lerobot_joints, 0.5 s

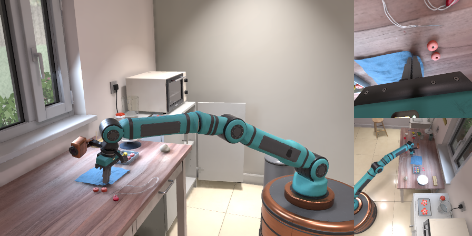R joints 4 56 31 -8 83 42, 1160 -110 24, 14 -15 -98, 72 69 0, 2. Camera 1383 1061 595, -42 -87 -26, -90 44 -3
{"j1.pos": 4.1, "j2.pos": 56.3, "j3.pos": 31.1, "j4.pos": -8.0, "j5.pos": 83.4, "j6.pos": 42.4, "grip.pos": 1}

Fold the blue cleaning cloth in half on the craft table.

{"j1.pos": 8.3, "j2.pos": 54.0, "j3.pos": 31.5, "j4.pos": -1.2, "j5.pos": 83.2, "j6.pos": 38.4, "grip.pos": 2}
